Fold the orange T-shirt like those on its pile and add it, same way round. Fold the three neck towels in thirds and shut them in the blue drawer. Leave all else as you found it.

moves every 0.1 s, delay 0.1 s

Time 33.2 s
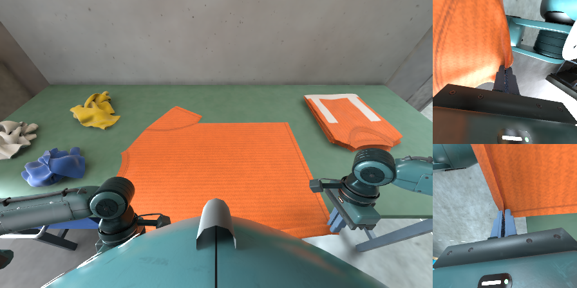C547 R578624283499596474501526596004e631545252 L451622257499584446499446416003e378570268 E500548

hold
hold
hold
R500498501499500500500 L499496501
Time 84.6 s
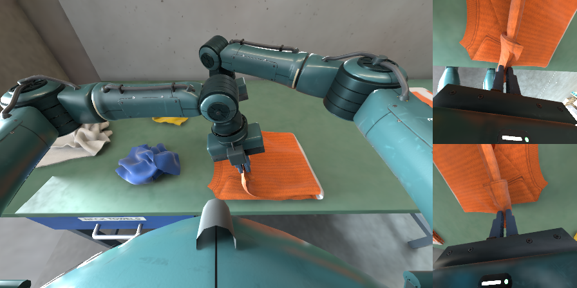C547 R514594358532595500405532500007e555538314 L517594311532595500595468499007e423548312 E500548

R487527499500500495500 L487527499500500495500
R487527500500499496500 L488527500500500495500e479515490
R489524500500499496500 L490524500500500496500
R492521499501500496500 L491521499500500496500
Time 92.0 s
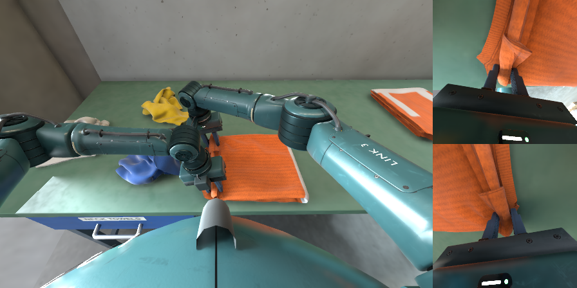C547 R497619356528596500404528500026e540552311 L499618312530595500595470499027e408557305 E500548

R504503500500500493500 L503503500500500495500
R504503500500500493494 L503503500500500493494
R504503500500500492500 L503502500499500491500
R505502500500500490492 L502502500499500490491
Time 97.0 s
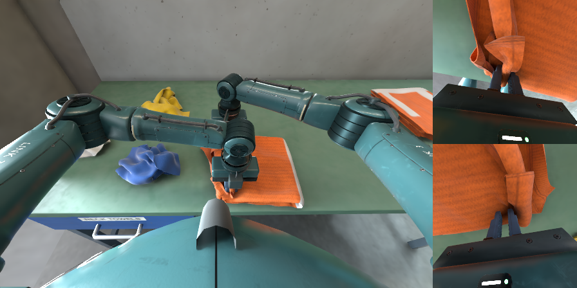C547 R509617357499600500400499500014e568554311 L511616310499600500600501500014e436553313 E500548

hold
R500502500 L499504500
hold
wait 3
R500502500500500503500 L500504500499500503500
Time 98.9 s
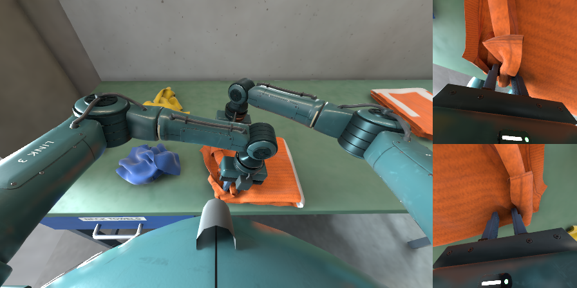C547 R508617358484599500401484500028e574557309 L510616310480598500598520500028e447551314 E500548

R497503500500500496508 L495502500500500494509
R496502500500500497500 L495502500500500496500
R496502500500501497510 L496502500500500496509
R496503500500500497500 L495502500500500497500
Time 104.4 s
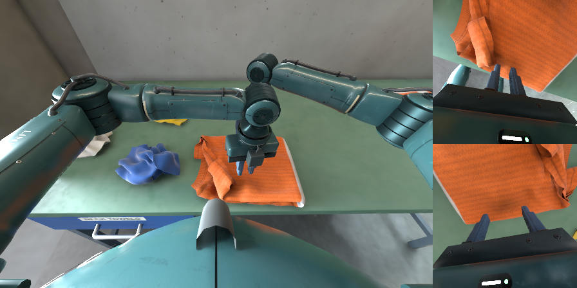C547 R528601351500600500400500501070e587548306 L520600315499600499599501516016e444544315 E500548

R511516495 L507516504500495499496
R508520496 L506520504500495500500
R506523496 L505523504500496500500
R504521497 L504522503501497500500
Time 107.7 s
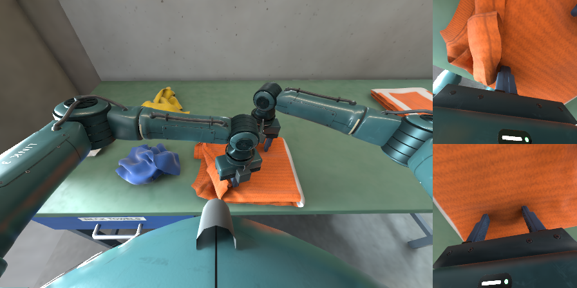C547 R533617349500600500400500501070e592556302 L512616314500600500596500528000e437553313 E500548

L484500495
L484500495
L484501495
L484501494
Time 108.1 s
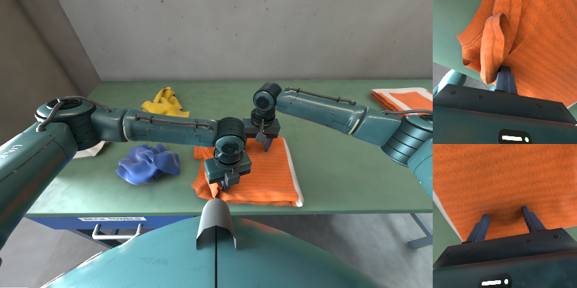C547 R533617349500600500400500501070e592556302 L506616312500600500596500528000e432553313 E500548

L484500495
L484500495
L485500495e483497497
L484500494e484495497
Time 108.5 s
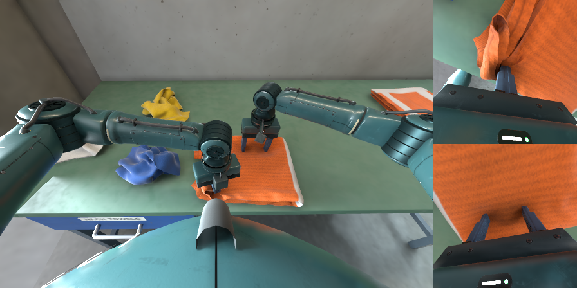C547 R533617348500600500400500501070e592556302 L498616310500600500596500528000e423553311 E500548

L484500495
L484501495
L484501495
L484500495
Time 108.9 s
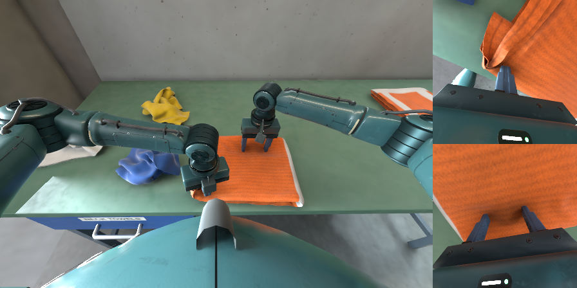C547 R533617349500600500400500501070e592556302 L492616308500600500596500528000e418552310 E500548

L484500495
L484501496
L487501497
L489500497
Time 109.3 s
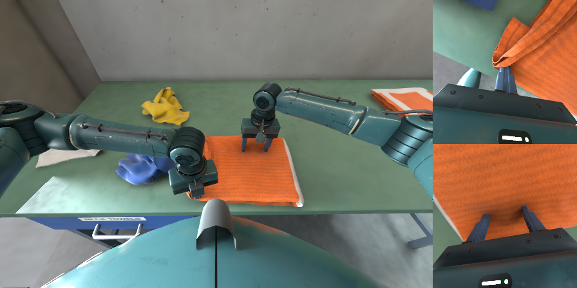C547 R533617349500600500400500501070e592556302 L485616306500600500596500528000e411552308 E500548

L491500497
L494501498
L497501500
L499500500
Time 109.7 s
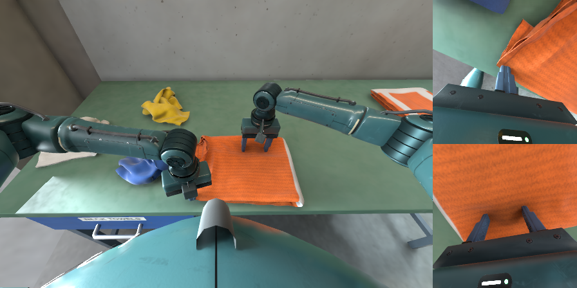C547 R533617349500600500400500501070e592556302 L482617305500600500596500528000e407551306 E500548

hold
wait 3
L496499500500501499500
L492497499500501499510
L493490499500502500507
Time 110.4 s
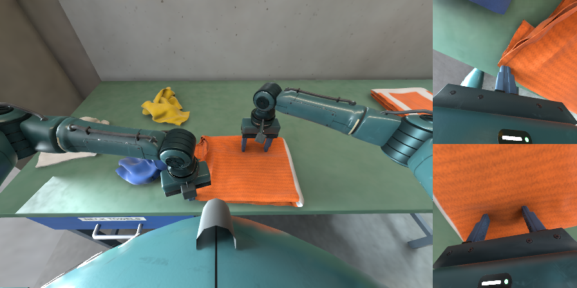C547 R533617348500600500400500501070e592556302 L480616305501600500596499527000e405551305 E500548

L498482500500503500512
L502475501500504500500
L505473502500505500518
L513480503500506500500e514485509
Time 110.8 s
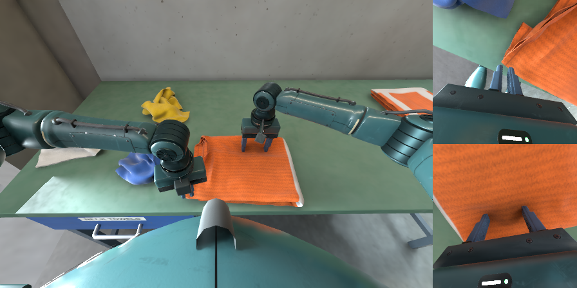C547 R533617349500600500400500501070e592556302 L480607305501600500597499522016e405546305 E500548

L520489504500507501514e521491512
R501502500 L526495505500507501500e527497513
L530497504500506500509
L533498504500505499500
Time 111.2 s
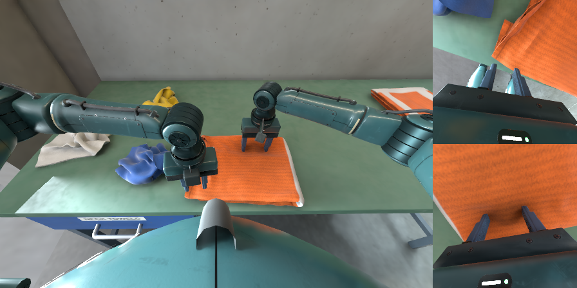C547 R534617349500600500400500501070e593556302 L489602306500600500599500512039e416543311 E500548

L533499505500505499506
L532500505500504500500
L532499504500504500506
L533499504500504500500
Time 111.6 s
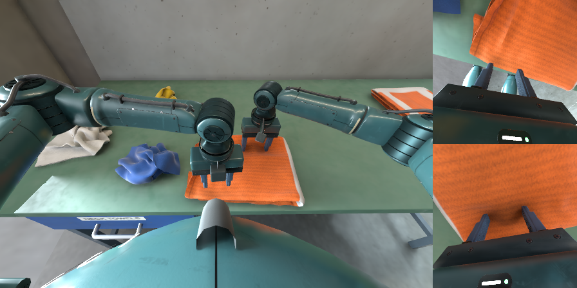C547 R534616348500600500400500501070e593556302 L504601308500600500600500506053e430543314 E500548

L532500504500503500500
L528500504500502499500
L523500503500502499505
L518500503500502500500
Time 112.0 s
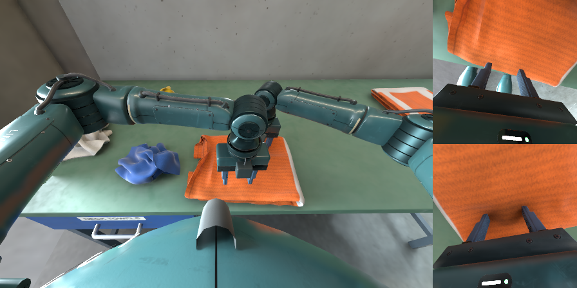C547 R533616349500600500400500501070e592556302 L515601309500600500600500502055e440544315 E500548

L512500502
L506500501
hold
hold
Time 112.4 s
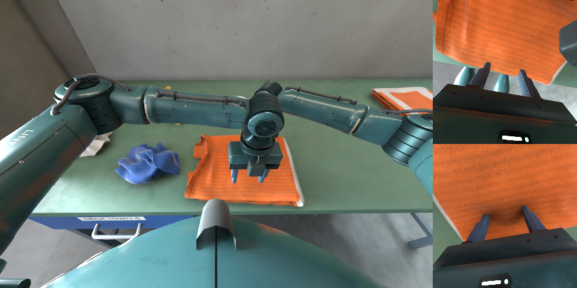C547 R534616349500600500400500501070e593556302 L521601310500600500600500500060e446544315 E500548

hold
R500500500500500499495 L500502501
R499497500500500499490 L500503502
R498494501500500500490 L500505503
R497492502500499500490 L500507504e498498500
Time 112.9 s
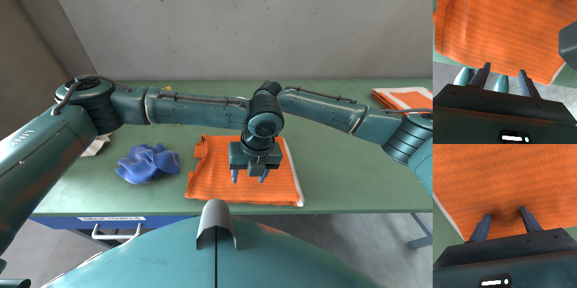C547 R533616348500600500400500501060e592555302 L521602310500600500600500500060e446544315 E500548

R494491503500499500490 L500509505501500500500e498499500
R490492504500500500490 L499511506e499505499
R488495505500500500483 L500512505e500507499
R485498505500500500479 L500511505
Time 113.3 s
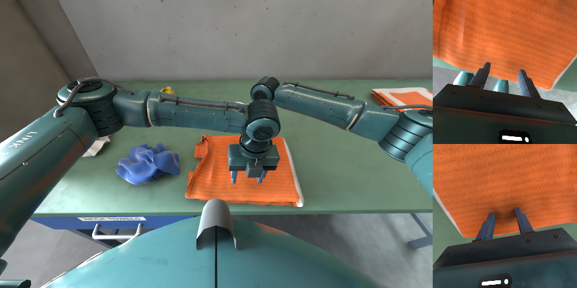C547 R531613350500600500400500500040e590554304 L521606312500600500600500500060e446546315 E500548

R480501504 L500512503
R476502504500500500487 L500511503
R474503504 L500510503
R474504504 L500509502
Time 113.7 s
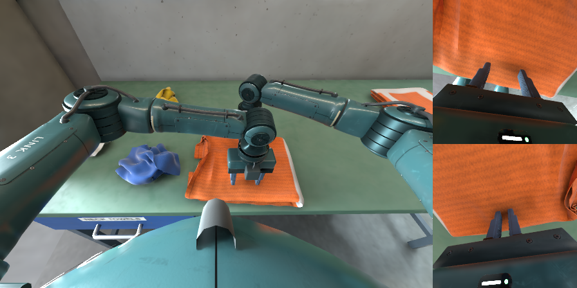C547 R521614352500600500400500500008e580555308 L521612314500600500600500500060e446549314 E500548

R476504504 L500508501
R481504503501500500492 L500507501
R486503502 L500505501
R490502501500500500500 L500503501
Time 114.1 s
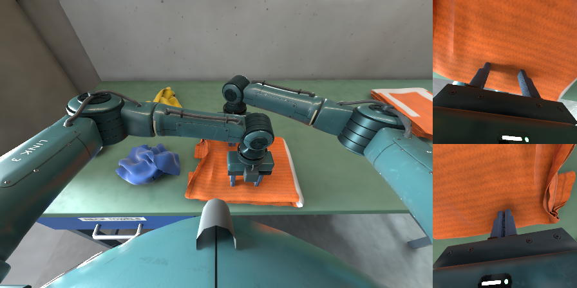C547 R512615353500600500400500500000e572556310 L521615315500600500600500500060e446551314 E500548

R495501501 L500502501
R498500500
hold
hold
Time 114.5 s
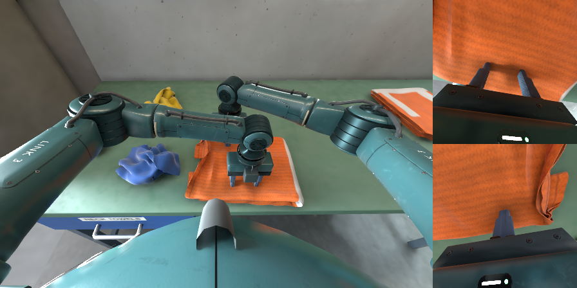C547 R510616354500600500400500500000e570556310 L521616315500600500600500500060e446551314 E500548

hold
L500501500
hold
L500502500
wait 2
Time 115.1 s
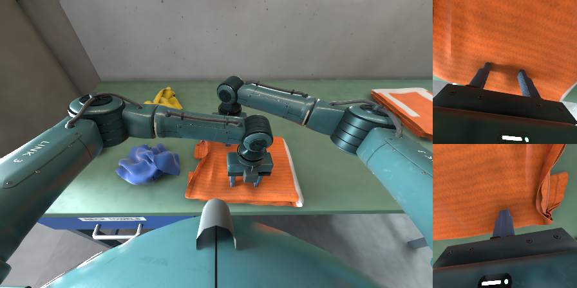C547 R510615354500600500400500500000e570556310 L521617315500600500600500500060e446551314 E500548

L500501500
L500502500
hold
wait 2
Re500493502 L500501500
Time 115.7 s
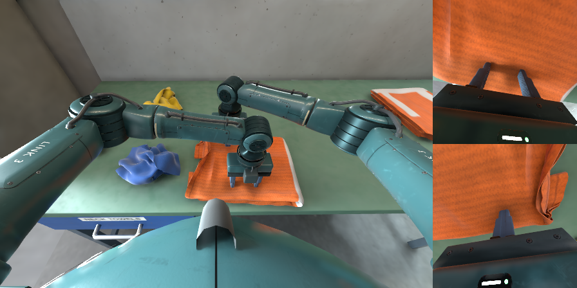C547 R510615354500600500400500500000e570556310 L521617315500600500600500500060e446552314 E500548

Re501483504
R500499501e499477505 L500502500
Re497475505
Re496475504
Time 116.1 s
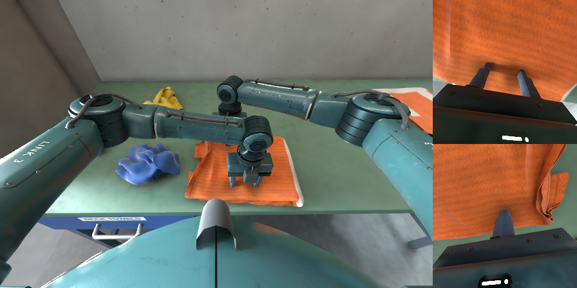C547 R510615354501600500400501500000e570547312 L521617315500600500600500500060e446552314 E500548

Re497476502
R500499501e495476502
R499500501e494480502 L500502500
R496500501501500500500e494491501
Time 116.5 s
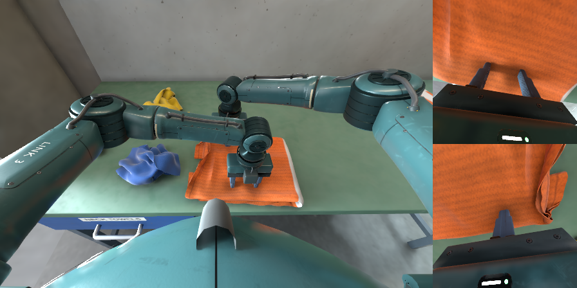C547 R510615354501600500400501500000e568537313 L521617315500600500600500500060e446551314 E500548

R494501501501501500500e493498501 L500502500
R491503501500501500500e492502501
R488502502500501501500e490503501
R485503501500501501500e486503502
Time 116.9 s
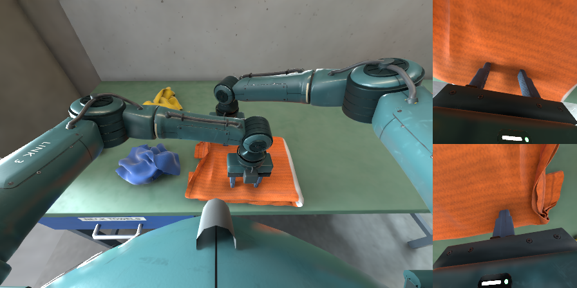C547 R507616354500600500400500501000e564537313 L521617315500600500600500500060e446552314 E500548

R483503501500502500500e483505501 L500502500
R482501502500502500500e482504501
R482501502
R482501502500501500500
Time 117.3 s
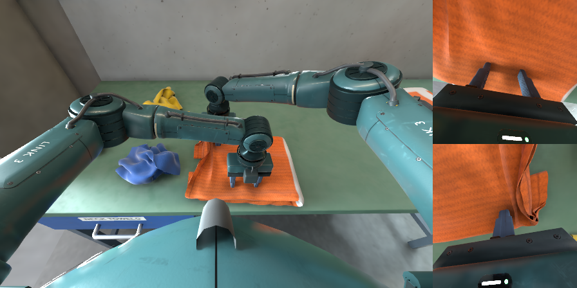C547 R500617355500600500400500504000e559539314 L521617315500600500600500500060e446552314 E500548

R482501502500502500500
R482501502
R483501502500501500500
R482500502500501500500
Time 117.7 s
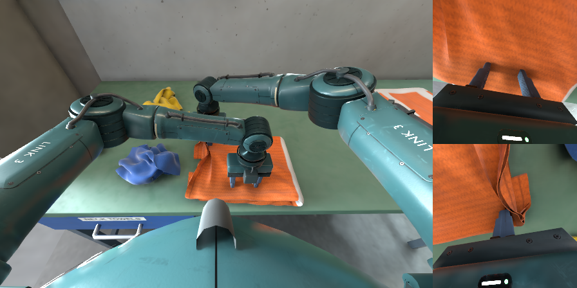C547 R491617356500600500400500506000e548541313 L521617315500600500600500500060e446552314 E500548

R482500502
R482500502
R483500502e478501496
R484500502500501500500e480498494
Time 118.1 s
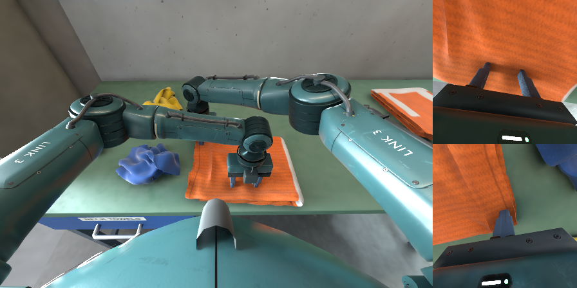C547 R485617357500600500400500507000e542543312 L521617315500600500600500500060e446552314 E500548

R487496502500501501510e484495496
R493489501500500500509
R498484501
R500483500
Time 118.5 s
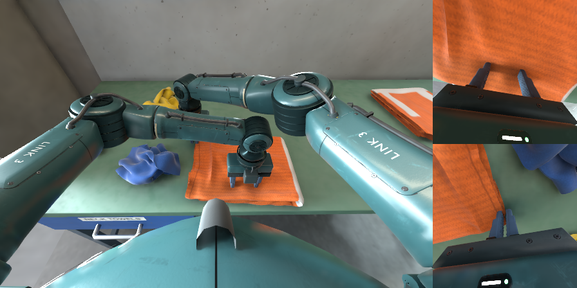C547 R479614357500600500400500507008e535540311 L521617315500600500600500500060e446552314 E500548

R501483501
R501485500
R501488500500500500506
R501492500
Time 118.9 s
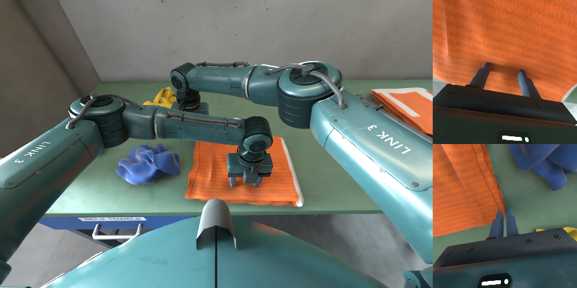C547 R479607357501600500400501507008e537536311 L521617315500600500600500500060e446552314 E500548

R501495500
hold
R500499500
hold
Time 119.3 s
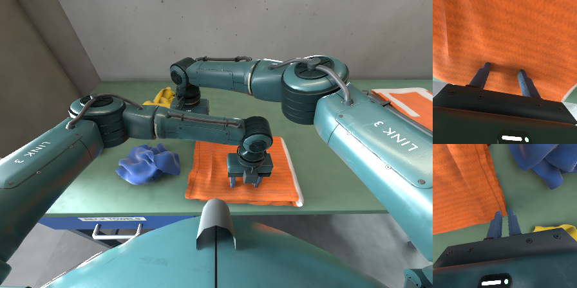C547 R480605357500600500400500507014e537535311 L521617315500600500600500500060e446552314 E500548

hold
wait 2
R503499500500499501505 L500498500
R508498500500499501514 L499494500
R515496500500499500500 L499489499
